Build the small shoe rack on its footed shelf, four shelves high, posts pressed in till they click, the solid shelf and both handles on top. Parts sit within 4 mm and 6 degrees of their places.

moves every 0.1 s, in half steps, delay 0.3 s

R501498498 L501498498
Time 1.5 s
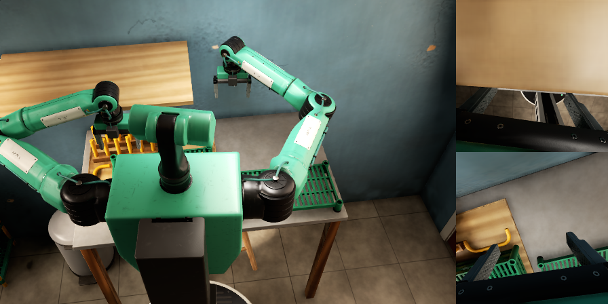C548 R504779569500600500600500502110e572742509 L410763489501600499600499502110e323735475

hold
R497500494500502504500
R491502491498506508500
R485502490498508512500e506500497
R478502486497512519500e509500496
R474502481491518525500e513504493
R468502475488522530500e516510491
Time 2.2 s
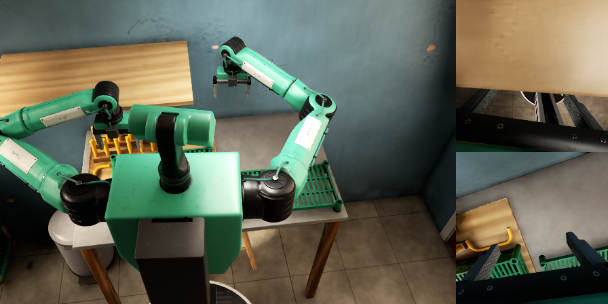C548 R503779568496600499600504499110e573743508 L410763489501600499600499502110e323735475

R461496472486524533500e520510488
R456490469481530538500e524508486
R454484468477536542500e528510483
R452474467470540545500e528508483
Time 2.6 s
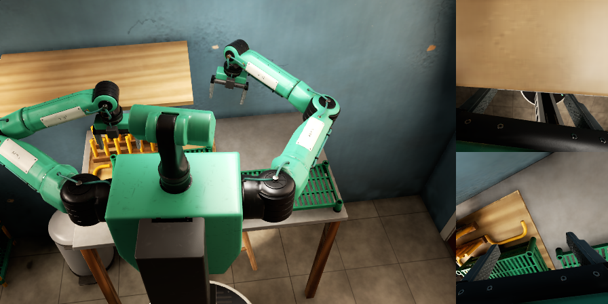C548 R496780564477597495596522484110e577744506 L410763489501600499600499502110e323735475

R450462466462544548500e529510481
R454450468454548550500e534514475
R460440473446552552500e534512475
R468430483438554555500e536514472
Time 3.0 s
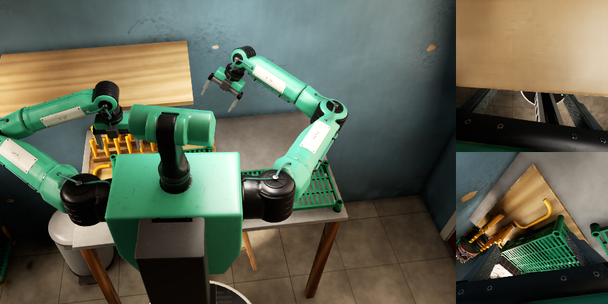C548 R485776558445583488576544453110e584745502 L410763489501600499600499502110e323735475

R479422493432556554500e538514468
R493416505422558555500e539510467
R509418516413556555500e541508463
R526422531405556557500e540512460
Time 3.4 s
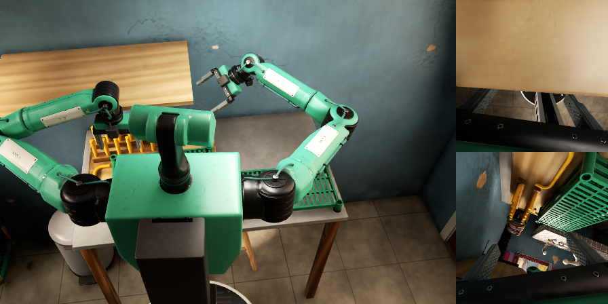C548 R477763553414549489532536413110e592747495 L410763489501600499600499502110e323735475

R544430545402556558500e538512460
R564442558398556560500e540508456
R585460565395556561500
R604480569396556559500
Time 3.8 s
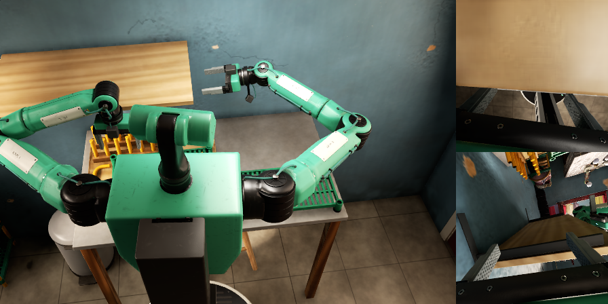C548 R480745558401509511487475404110e601748486 L410763489501600499600499502110e323735475

R620498564401558559500
R629520551406560558500
R634540535411558554500
R633556516413558550500e534492443
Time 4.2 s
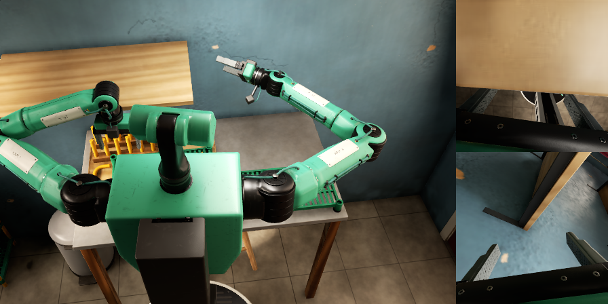C548 R497739571413491548482415451110e608749478 L410763489501600499600499502110e323735475

R626566494418556546500e532492442
R617576471420554541500e529490443
R608578450425552536500e527486442
R592578432430548532500e524486445
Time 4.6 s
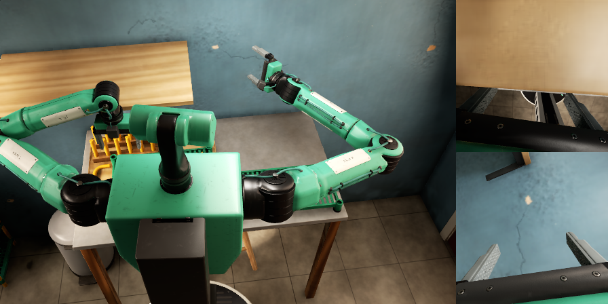C548 R529749579448511585522406525110e619747461 L410763489501600499600500502110e323735475

R579578418430546528500
R569572408435544523500
R558562399439542519500
R546554395441538515500
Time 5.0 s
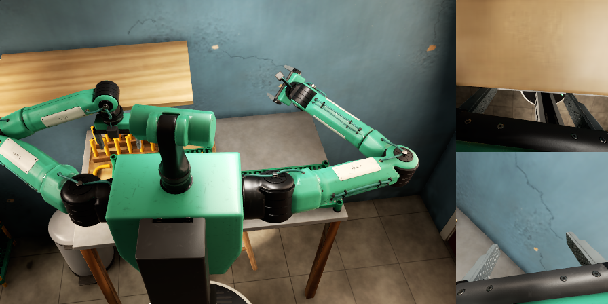C548 R551766567473548583560441554110e624744448 L410763489500600499600500502110e323735475

R537544395445534513500
R530534400452530508500
R524526406458524506500
R519518417463520505500
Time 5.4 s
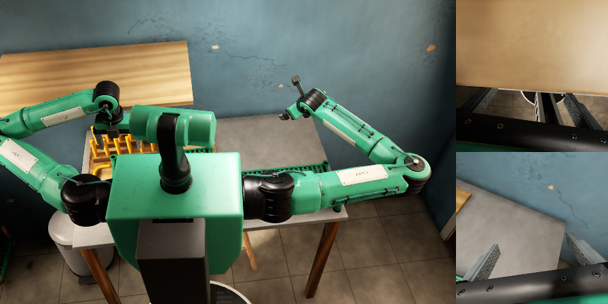C548 R563780545486579560583476550110e627740438 L410763489500600499600500502110e323735475

R514512425469518503500
R511508440474514502500
R507504454479510500500
R504500468487506499500
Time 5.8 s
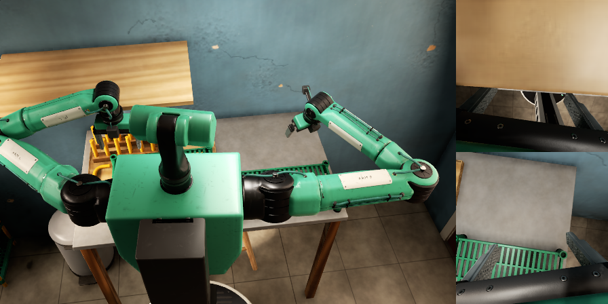C548 R567785527490592539592493539110e628738432 L410763489500600499600500502110e323735475

R502500480493504501500
hold
R499498497
hold
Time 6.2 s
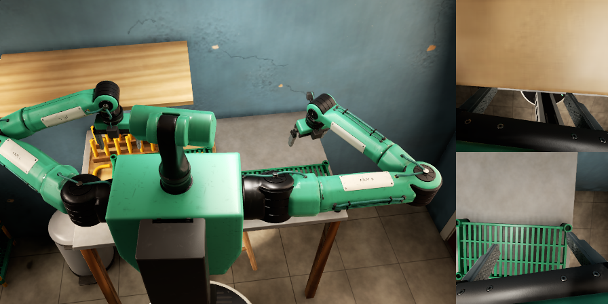C548 R569787516492597524595500531110e629736429 L410763489500600499600500502110e323735475

hold
hold
hold
R497496496
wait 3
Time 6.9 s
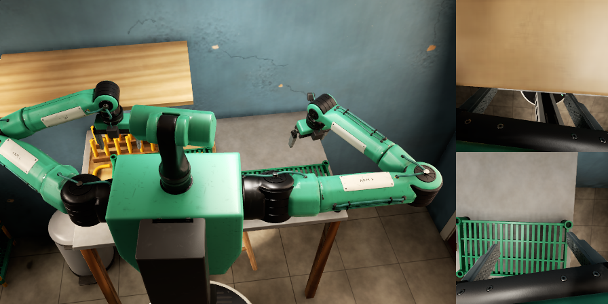C548 R569787516492597523595501531110e629736429 L410763489500600499600500502110e323735475

B498503499
B491510495
B482520490
R493492492501500498500 B474531486
B467539482
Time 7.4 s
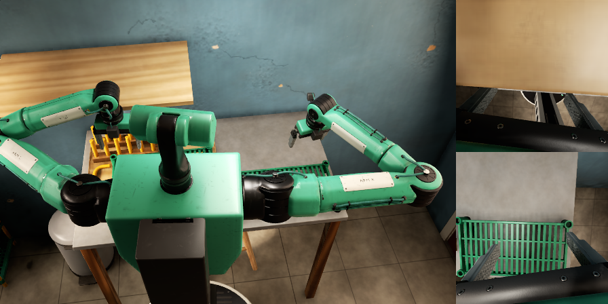C548 R569787515492597523595501531110e627736426 L410763489500600499600500501110e322735474

B463544480
B462545479
B463544479
B467539481
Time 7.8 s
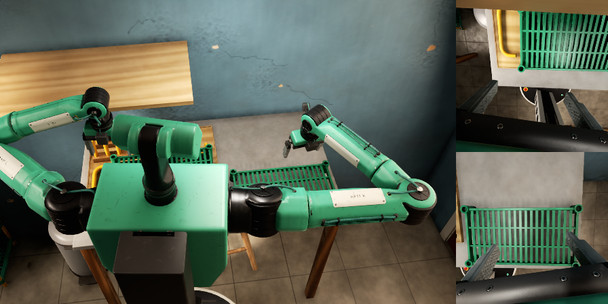C548 R560786497493597524596500526110e612736404 L399763478500600499600500497110e310735468

B472533485
R502500501 B479524489
B488513494
hold
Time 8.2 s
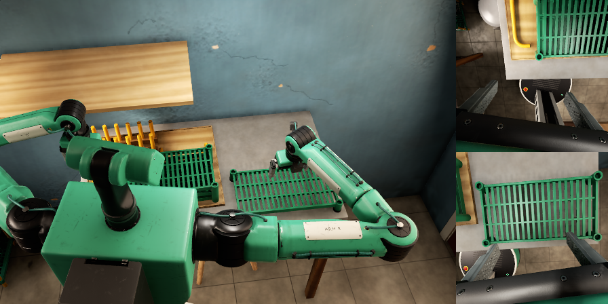C548 R548786478495597524598500521110e599736386 L387763468501600499600499491110e300735464

hold
hold
hold
hold
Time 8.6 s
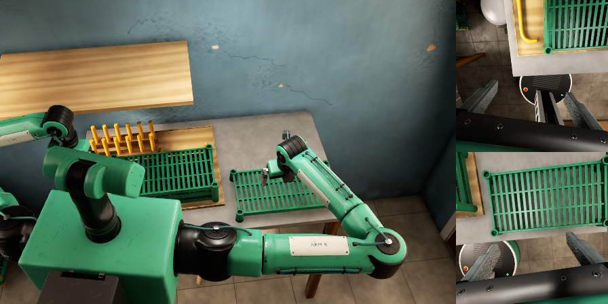C548 R543786471495597524598500519110e592737378 L382763464501600499599499489110e295735461

hold
hold
hold
hold
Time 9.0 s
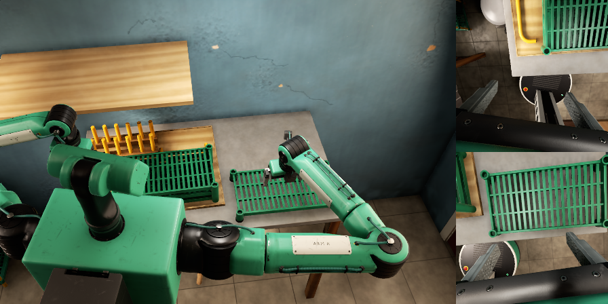C548 R544786471495597524598500519110e592736377 L382763464500600499599500489110e294735461

hold
R497502496 L497502496
R499512497e500516504 L499514497e500516500
R498528499e500534504 L498530499e502532501
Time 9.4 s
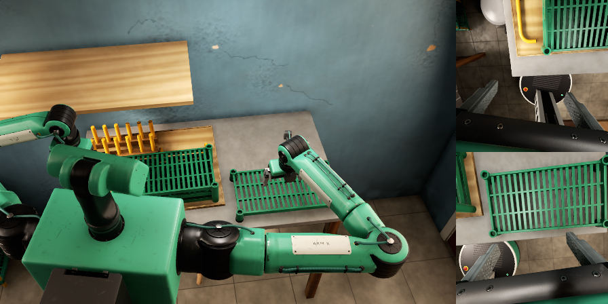C548 R544786471495597524598500519110e592736377 L383763464500600499599500489110e294735461

R498542499e500544504 L498542499e500544500
R498552499e501544503 L498550499e498548499
R499544497e501542503 L499546497e500546500
R499540497e501542503 L499542497e500544500
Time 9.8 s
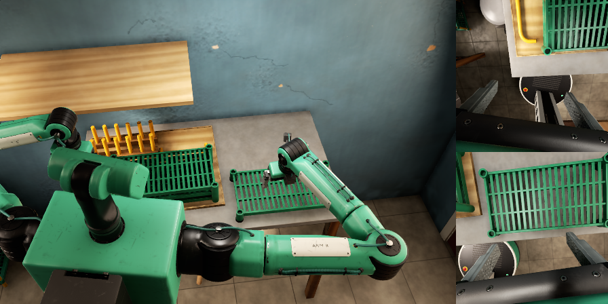C548 R544791471495597524598500519110e592742377 L382768464500600499599500489110e294741461

R498538499e501542503 L499538497e500542500
R498538499e500542504 L499538497e500542500
R498536499e501542503 L499538497e500540500
R499534497e501542503 L498536499e500540500
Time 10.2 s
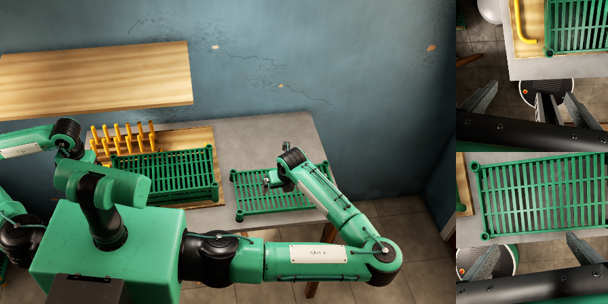C548 R544802471495597524598500519110e592751377 L382778464500600499599500489110e294751461

R499524497e501540503 L498526499e502534501
Le499518502
hold
hold
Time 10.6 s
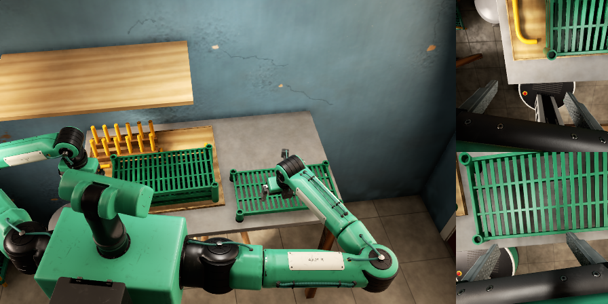C548 R544810471495597524598500519110e592760377 L382786464500600499599500489110e294759461

hold
R498500499
R496500500500500500460 L498500499500500500460
R483496511502502501460 L500506509504498500460e496496498
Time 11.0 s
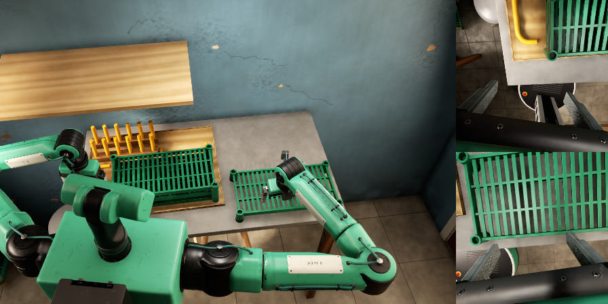C548 R544810471495597524598500519110e592760377 L382787464500600499599499489110e294759461

R464490524503504499460 L499512522509496500460e490486492
R442486539503504499460 L499518534512494500460e494492494
R424484551504506500472 L500520546516494500475
R414482560506506501500 L503520557522496498500
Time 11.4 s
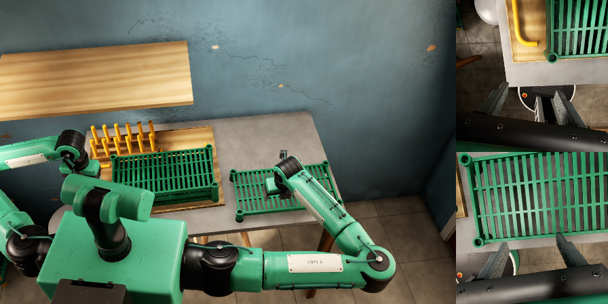C548 R540810474495597525598500518059e592762382 L383788467500600502600500491058e294758460

R412484561509504500500 L505518562524496497500
R408486563510502499500 L507516566527498497500
R410488564510502499500e458520614 L508512568527500497500
R411492565509502500500 L508508568527500497500
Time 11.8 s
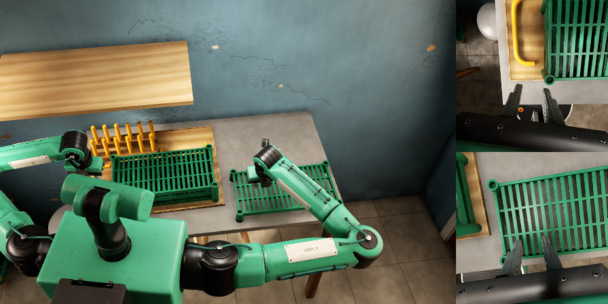C548 R523807486496596529599500514031e588769404 L383793479501599516600500495033e294760461

R410494564510500499500 L510506569527500497500
R409498566512498500500 L510506572529502498500
R410498567512496500500 L510506572527504497500e499508502
R413500566512496500500 L509506574527504497500
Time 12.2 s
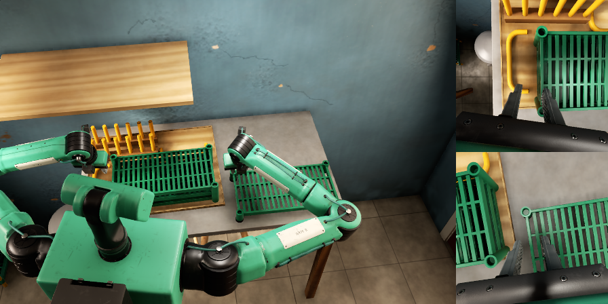C548 R506805499497594535599498513031e581772423 L385795492502594533600499495033e295762461

R413500566513496498500 L509504576527504497500
R411502565513494498500e426508571 L508504577524506497500
R411504565512494500500e425502566 L508504577523506496500
R411504565512494500500 L506506576517506498500
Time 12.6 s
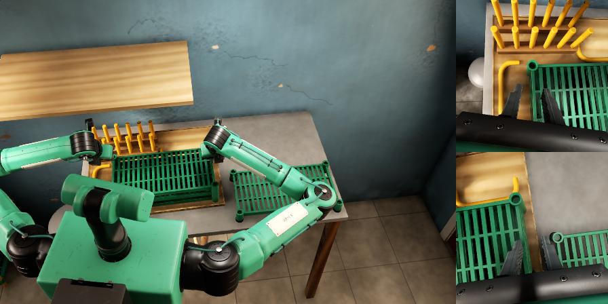C548 R485805517498590543599495515031e563777447 L388797511506585552600498492033e296765462

R413504566512492500500 L504508575512508500500
R413504566510492499500 L500508575507510499500
R414502564510492499500 L495510571502510501500
R412502564509492500500e414496544 L492512569494512503500
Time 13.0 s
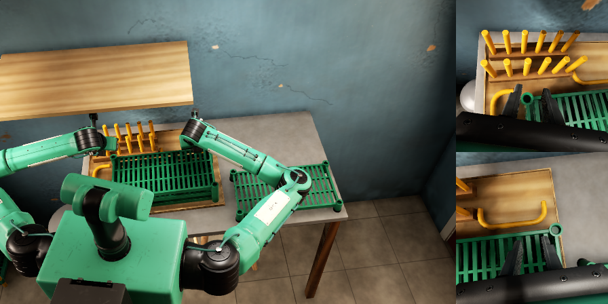C548 R465806532496587550598493520031e546778461 L389799528509578562599498487033e298767464

R411502563506492501500 L490514568488512505500
R412500561501492503500 L488512562483512506500
R412498556496492503500 L487512552481512505500
R415494551491492504500 L487510541483510506500
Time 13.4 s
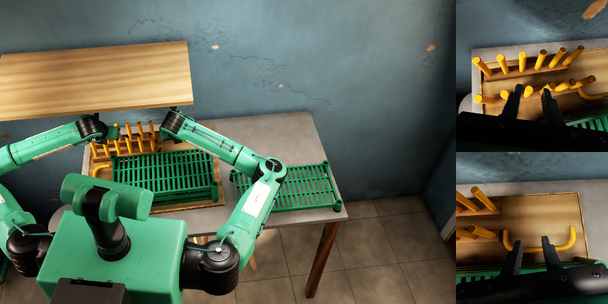C548 R445807547494584554597491525031e527777471 L387802544513581558598499479033e301768467

R419492542485492506500 L490506531485508506500
R436492529485494506500 L493504521489506503500
R455492519488496505500 L497502514492504502500
R481492510494496503500 L499500506496502503500
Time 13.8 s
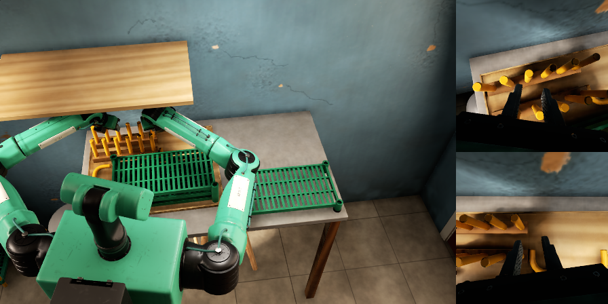C548 R426807559489588547595496530031e505774477 L384805554514588545596500471033e306767471

R496496503
Re497496501
hold
hold
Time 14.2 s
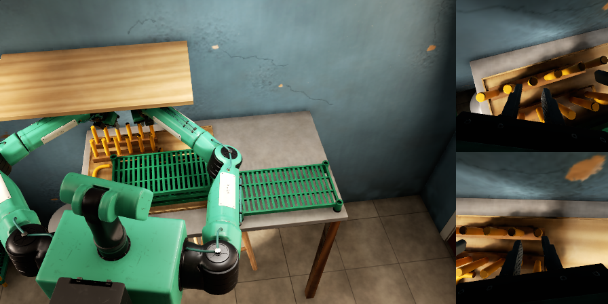C548 R420806562486590541594500533031e496772478 L383806557514590541595500469033e308766473

hold
hold
R505496496 L502496496
R506496497
hold
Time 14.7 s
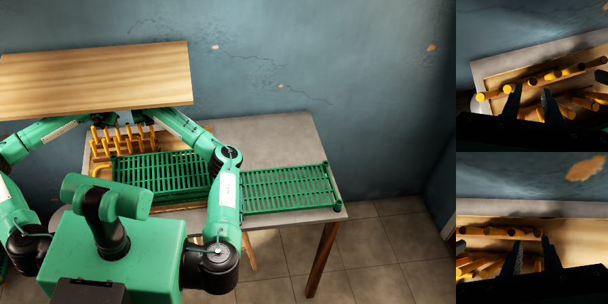C548 R420806562486590541594500533031e496772478 L383806556513590541595500469033e308766472

hold
hold
R505514507 L504514505
R510530519 L508530514
R507544524 L511544522
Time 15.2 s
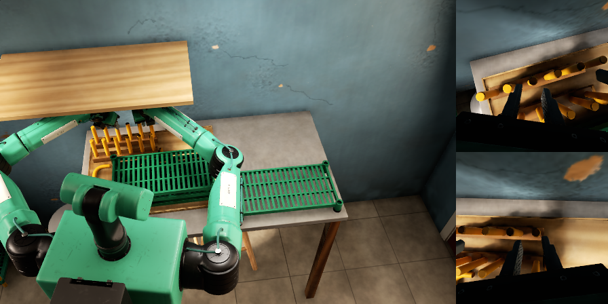C548 R420806562486590541594500533031e497772478 L383806556513590541595500469033e308766472

R500550525 L510550524
R496546520 L507544520
R497536514 L507534516
R499520506 L504516509
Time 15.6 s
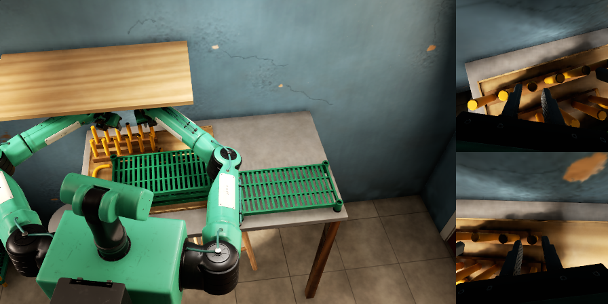C548 R421814566486590541594500533031e493776478 L385814560513590541595500469033e311770474

L502504501
L502498496
hold
hold
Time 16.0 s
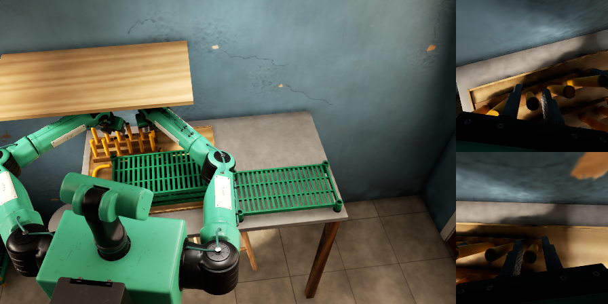C548 R420821569486590541594500533031e490778477 L386820564514590541595500469033e313772475

hold
R501498498500500500468 L501498498500500500468
hold
R502496496
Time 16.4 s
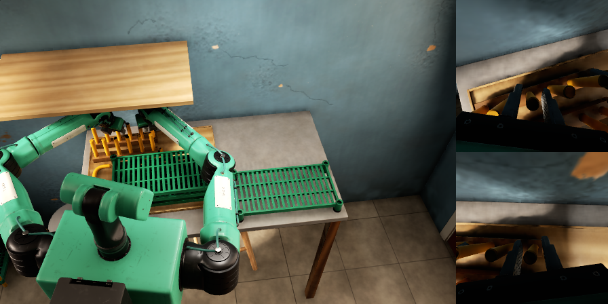C548 R420820569486590541594500533031e490778478 L386820563513590541595500469033e313772475

hold
hold
hold
R502488496 L501488498
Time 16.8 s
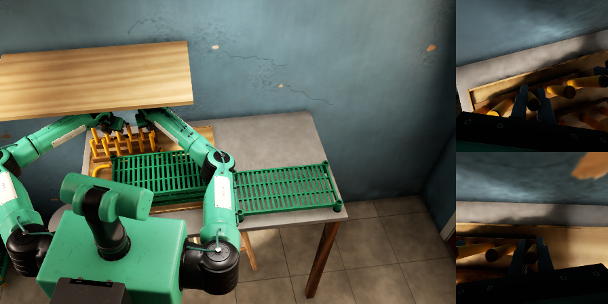C548 R420820569486590541594500533015e490778478 L386820563514590541595500469015e313772475

R501468498 L501472498
R506456497 L503460499
R513460493502500501500e511480504 L504458502
R532474492506500501500 L509464512503502499500
R554486489508498502500 L521474528505506498500
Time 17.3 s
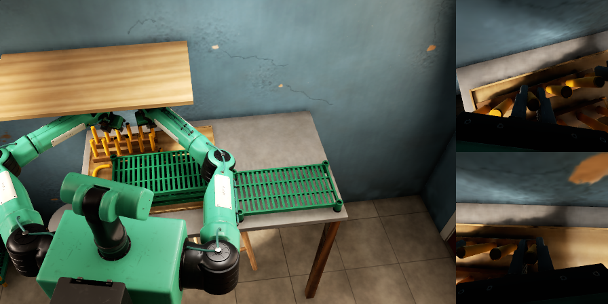C548 R420815569486590541594500533015e490775478 L386816564514590541595500469015e313770476

R578494484511498501500 L536480543509508496500
R596496480511500501500 L552480551512510495500
R604496477511500501500e605518476 L568482547514512496500
R607494477509500500500e603510470 L583484537514510496500
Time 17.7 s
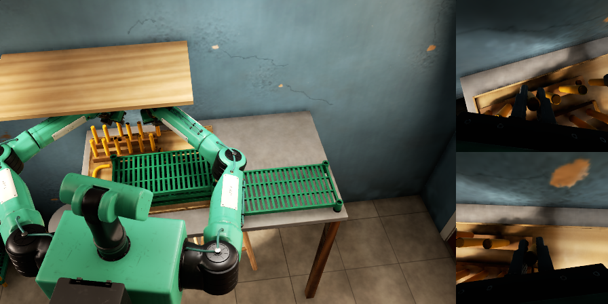C548 R431811567485587547594498534015e505776477 L390810570517588543594499466015e318769479

R608492475504502500500e594508467 L591488521512508495500
R608492475500504500500e583506466 L595492507511506497500
R609490476497506501500e580500462 L595494498511506497500
R608488478496506500500e570498464 L594496488508504498500
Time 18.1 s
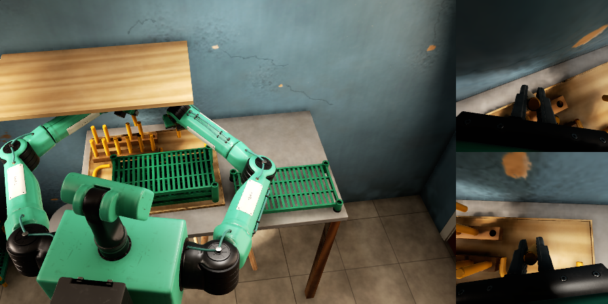C548 R451811563485584552594496533015e524778472 L404808578522584549591499460015e327769483

R607486477494506499500e567494462 L591498480506502497500
R607486477494508499500e561488463 L590498477507502499500
R608486475491508500500 L591498472507502499500
R606488474491506500500 L588496469505502498500
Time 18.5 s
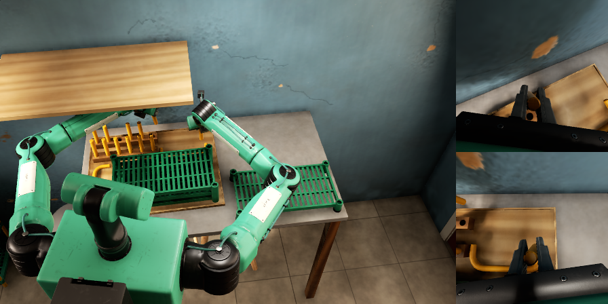C548 R475809558487585551596497529015e542779464 L424807577526581553590500457015e338769488

R608490475491508500500 L587498466
R607490477494508499500 L586498465503502499500
R607492477494506499500 L585500462504502500500
R606494474496506500500e546488454 L582500459
